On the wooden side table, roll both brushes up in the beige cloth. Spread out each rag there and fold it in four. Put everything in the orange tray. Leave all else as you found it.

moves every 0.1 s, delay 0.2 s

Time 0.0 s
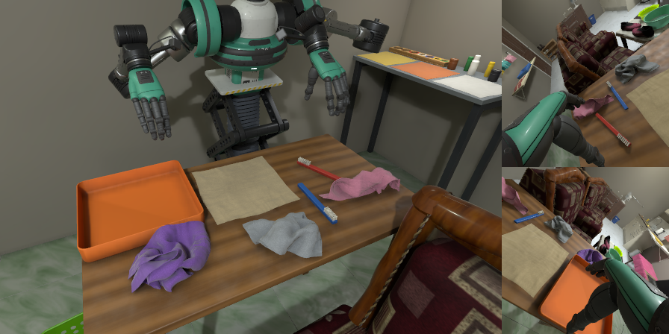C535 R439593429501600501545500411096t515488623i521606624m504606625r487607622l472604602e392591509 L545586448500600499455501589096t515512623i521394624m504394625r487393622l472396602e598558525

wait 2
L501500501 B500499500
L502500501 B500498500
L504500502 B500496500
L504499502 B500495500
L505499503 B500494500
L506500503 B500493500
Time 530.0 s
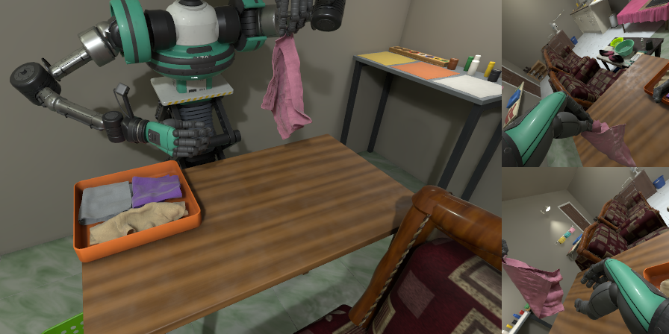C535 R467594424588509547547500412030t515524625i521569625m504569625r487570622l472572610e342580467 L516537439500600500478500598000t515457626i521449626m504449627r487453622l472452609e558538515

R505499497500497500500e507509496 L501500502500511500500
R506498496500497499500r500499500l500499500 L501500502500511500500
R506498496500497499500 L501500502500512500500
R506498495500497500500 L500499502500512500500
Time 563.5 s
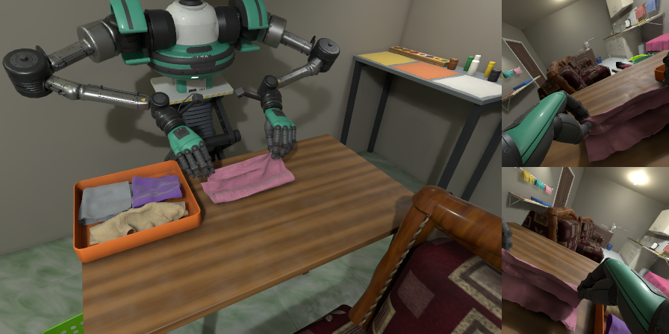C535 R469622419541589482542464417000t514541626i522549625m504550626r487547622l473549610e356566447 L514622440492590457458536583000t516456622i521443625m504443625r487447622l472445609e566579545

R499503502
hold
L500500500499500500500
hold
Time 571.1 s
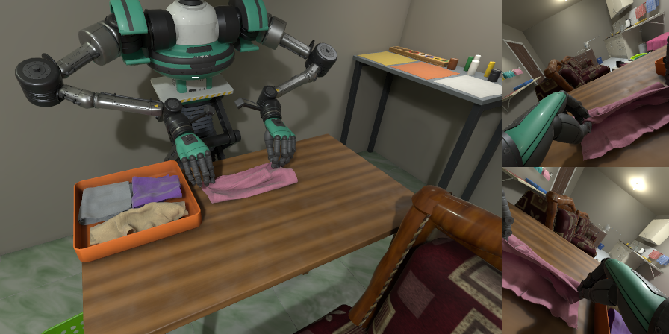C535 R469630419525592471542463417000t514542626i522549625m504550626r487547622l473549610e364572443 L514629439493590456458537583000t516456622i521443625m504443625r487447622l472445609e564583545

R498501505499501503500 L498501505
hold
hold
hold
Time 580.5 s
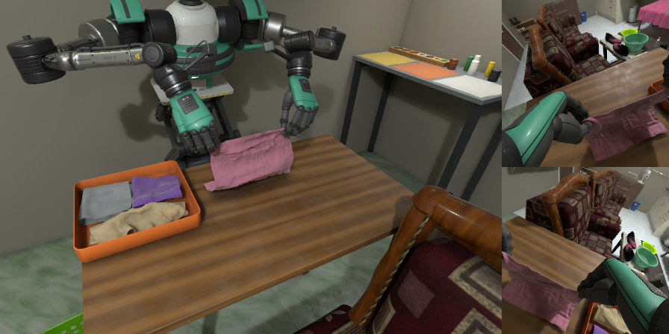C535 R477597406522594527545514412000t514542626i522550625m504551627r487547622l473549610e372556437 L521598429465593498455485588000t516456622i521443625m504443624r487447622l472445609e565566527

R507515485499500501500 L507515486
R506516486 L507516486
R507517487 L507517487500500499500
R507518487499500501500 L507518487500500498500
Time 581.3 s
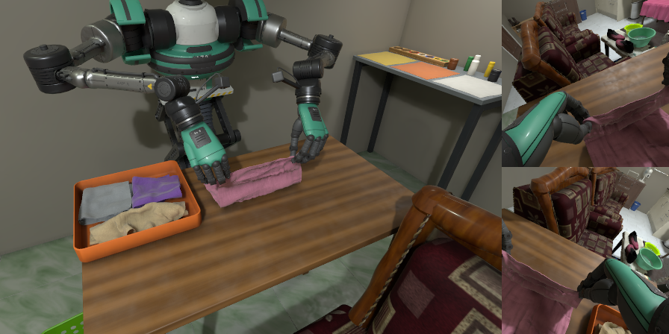C535 R482611395520595524545513412000t514542626i522550625m504551627r487547622l473549610e381561434 L527612417468595498455487588000t516456622i521443625m504443624r487447622l472445609e560571521

hold
L500499500
hold
hold
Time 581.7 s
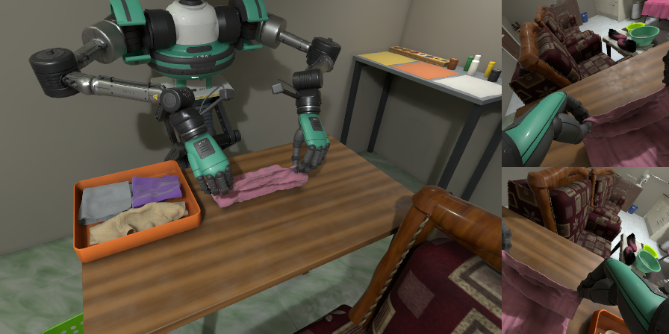C535 R484615393520596521545511411000t514542626i522550625m504551626r487547622l473549610e382562434 L528616415470595496455489589000t516456622i521443625m504443624r487447622l472445609e560572520

hold
R497498506498500499500 L498498504498500498500
R494497512495500498500 L496497509496500497500
R492496517492500498500 L493497514494500496500
R491495519491500497500e480497506 L492497516492500496500
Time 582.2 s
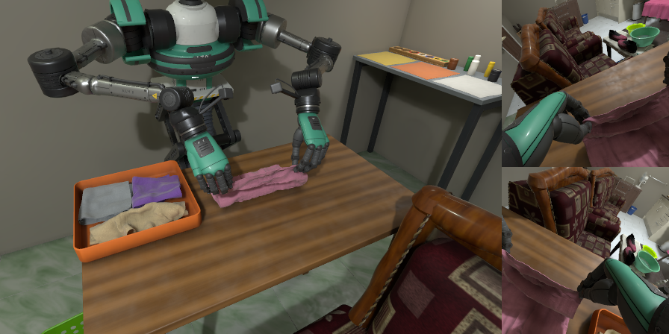C535 R483614394520596520545509411000t514542626i522550625m504551626r487547622l473549610e381562434 L527616416472596495455491589000t516456622i521443625m504443624r487447622l472445609e560572521

R491496520491499497500 L492498516492500496500
R490497520491499497500 L492499516492501496500e508500518
R490501520492500498500 L492501516492501496500
R491503519492501499500 L492502516492501496500
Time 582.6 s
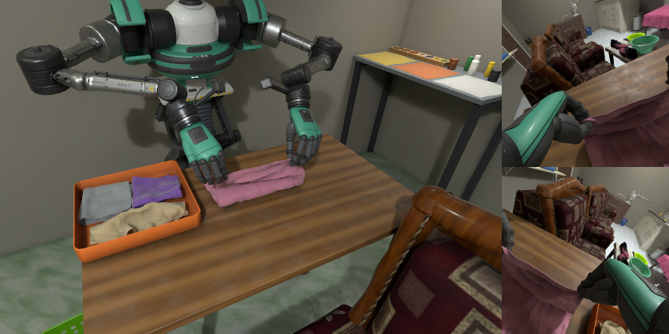C535 R479613402524597506546494411000t514542626i522549625m504550626r487547622l473549610e371561437 L524615422478596483455505589000t516456622i521443625m504443624r487447622l472445609e564573529

R492505519491501499500 L492505516492500496500
R491507519491501499500 L492507517493500496500
R491508518491501499500 L492507516493501497500
R492509517492502500500 L492507515493501497500
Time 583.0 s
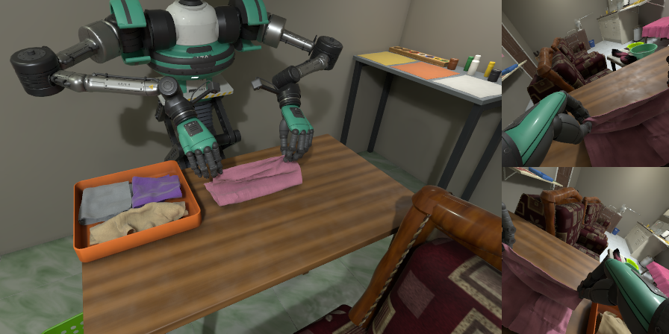C535 R476614408526596495544484412000t514542626i522549625m504550626r487547622l473549610e367563439 L521616428483595474456516588000t516456622i521443625m504443624r487447622l472445609e565574534

R493511516492502501500 L493509514494501497500
R493511514493502501500e498505502 L494510513495501497500
R493512513493502501500e499505502 L495511512495501498500
R494512513493502501500 L494512511495501498500
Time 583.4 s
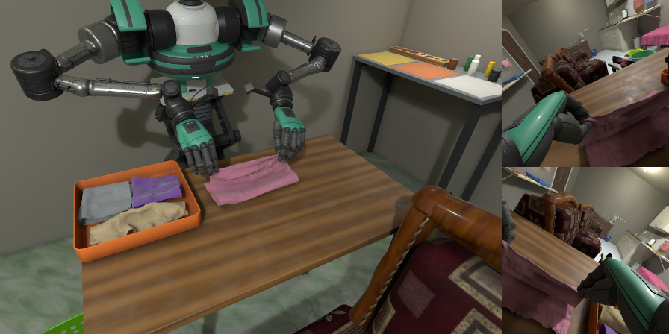C535 R472619415525595482542473413000t514542626i522549625m504550626r487547622l473549610e364567441 L518620434487593465458527587000t516456622i521443625m504443624r487447622l472445609e566578542

R495513513494502502500 L495512510496501498500
R496513511495502502500 L496512509497501498500
R496513509496502502500 L497511508497501499500
R496513508497502502500 L497511508
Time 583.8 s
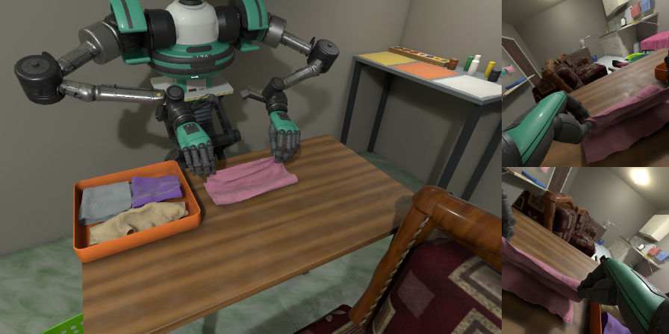C535 R470624420523594474540466415000t514542626i522549625m504550626r487547622l473549610e365570442 L516624438489591459461534586000t516456622i521443625m504443624r487447622l472445609e565580546

R496512507497502503500 L497510507498501499500
R497512507497502503500 L497510506
R498511506497502502500 L497510506
R498511506498502502500 L498509505499500500500e500501502
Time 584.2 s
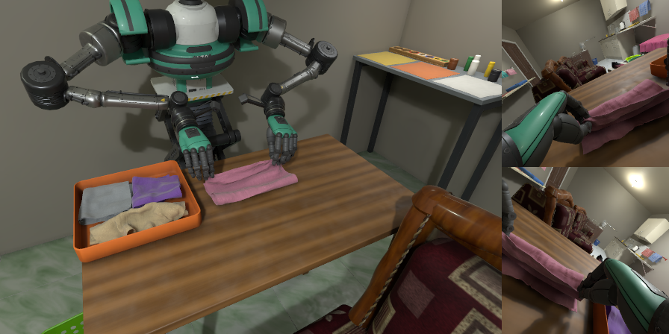C535 R469628422519593469539464415000t514542626i522549625m504550626r487547622l473549610e367573442 L515628440490590457462536585000t516456622i521443625m504443624r487447622l472445609e565582548

R498509505498502502500 L498507504
R498507503 L499505502
L500503501
R499502500500500501500
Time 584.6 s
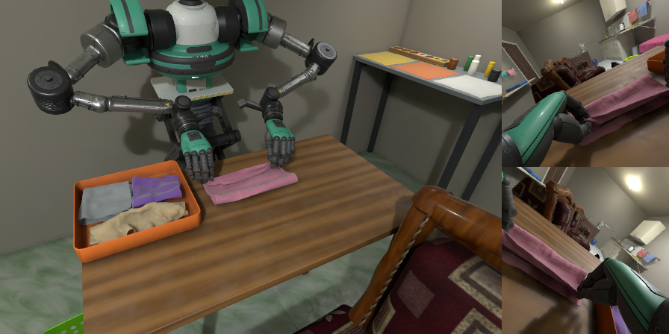C535 R468633425516593466538462415000t514542626i522549625m504550626r487547622l473549610e369576442 L514632442490589456462537585000t516456622i521443625m504443624r487447622l472445609e564583549

R500500500
hold
hold
Rt502517495i498492497m500495498r500501500l499501500 Lt500495498i500506498
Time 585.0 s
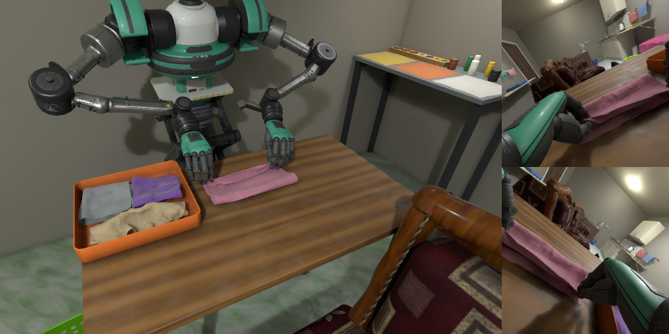C535 R468633425515593466538463415000t514542626i522549625m504550626r487547622l473549610e370577442 L514632442490589456462537585000t516456622i521443625m504443624r487447622l472445609e564583549

Rt502511496i498495498m500497498 Lt500496499i500505499m500501500
Rt502500498i499504500m500504499r500508500l499506500 Lt500499500i500504499m501500500r500499500l500499500
Rt502502499i500501500m501500499r500503500l500502500 L500499501499501500500t499505501i500500499m500498500r500495500l500495500
Rt502497498i500507500m501505499r500507500l500506500 Lt499511502i500496500m500495501r500491500l500493500
R500499501500500499500t503501498m500502500r500502500l501503500 Lt499509502i500497501m499497501r500494500
Rt503495498i500512498m500508500r500507500l500508500 L500499501t500510501i500493501m500495501r500493500l500493500
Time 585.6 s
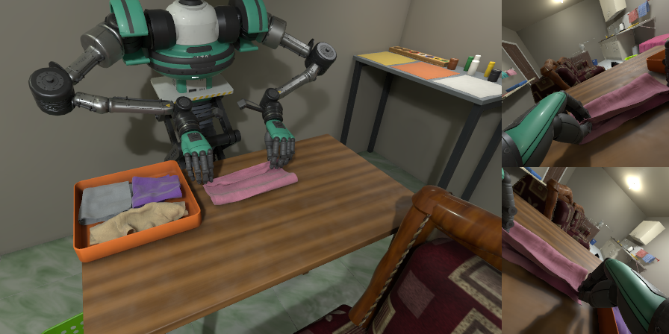C535 R468633424515593466538463415000t513539625i521549625m504552625r487552622l472553610e370577442 L514632442489589456463538585001t515459623i521444624m504442625r487444622l472442609e564583550

R499498501t502497498i500508498m500502500r500502500l500503500 Lt500503500i500498500m500498500r500498500l500497500
Rt500493500i500507500m500506500r500507500l500506500 L500498501t500506500i500494500m500494500r500494500l500494500
R499498502t499494501i500503501m500504500r500506500l500506500e501497498 L499498502t500501500i500499500m500499500r500499500l501498500
R497497506t499491501i500505501m500509500r500509500l501507500 L498496505501499500500t500504500i500496500m500496500r500496500l501496500
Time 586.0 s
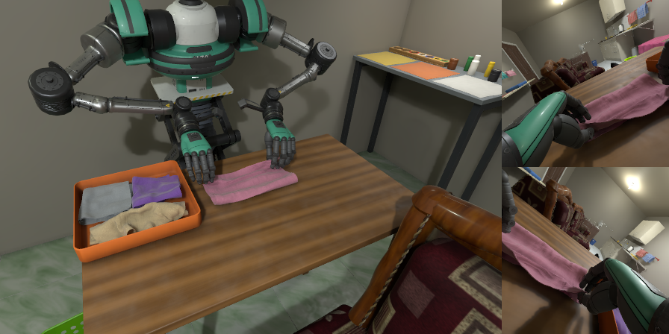C535 R467633425516593466537462415008t516536623i521561624m504558625r487557622l472559610e369576442 L514632442489589456463538585016t515469625i521438625m504438625r487437622l472436609e564583550

R495495510501500501500t500495501i500502501m500505500r500505500l500506500 L497494509502499500500t500502500i500499500m500499500r500499500l500498500
R493492511502499501500t500495500i500504500m500505500r500505500l500505500 L497490513502499500500t500503500i500497500m500497500r500497500l500497500
R494490511503498501500l500504500 L497488515503498500500
R496488506504497502500t500498500i500502500m500502500 L500486513505498501500t500502500i500498500r500498500
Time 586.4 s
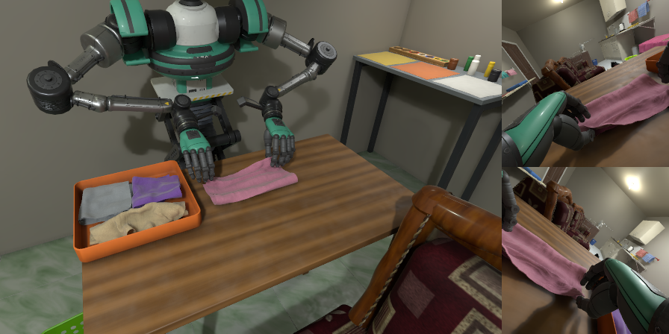C535 R466631427515593467538463415022t515528624i521566625m504566625r487566622l473567610e368575442 L514630445490590457462536585023t515472625i521434625m504434625r487434622l473431609e565582551

R500486502506496503500t500498500i500502500m500502500r500502500l500502500 L504483509507498503500t500502500i500498500m500499500l500498500
R502484499508495504500 L508481508509498504500m500499500r500499500
R502483499508494505500l500502500 L509479508510498505500t500502500m500498500r500499500
R502483499508494505500m500501500 L508480507510499505500i500499500r500499500
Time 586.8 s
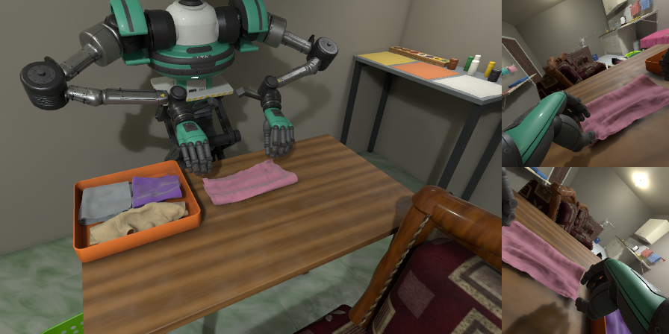C535 R465627430514595472542469415027t515526624i521568625m504568625r487568622l473570610e366573442 L514625450489592462459531586027t515474625i521432625m504432626r487432622l473430609e566579553

R502486501507494504500 L508483505509499504500
R501491500504496502500 L505490503
L502496501502500501500
hold
